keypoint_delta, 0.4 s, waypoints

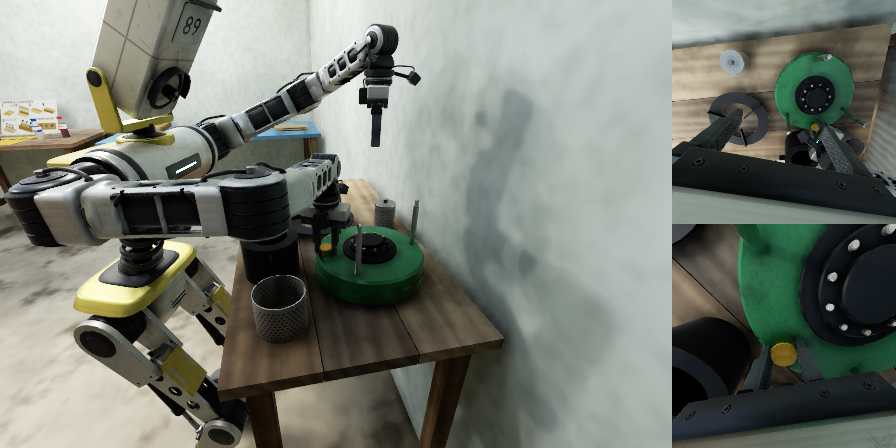R -27 403 655, -1 100 0, 96 0 -28, 32. L 100 154 787, 0 100 0, -13 0 -99, 110. Base. Camera 1290, 0 45 89, 100 1 0

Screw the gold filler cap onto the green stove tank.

R501499500540500504456500497 L501500500 B500500499
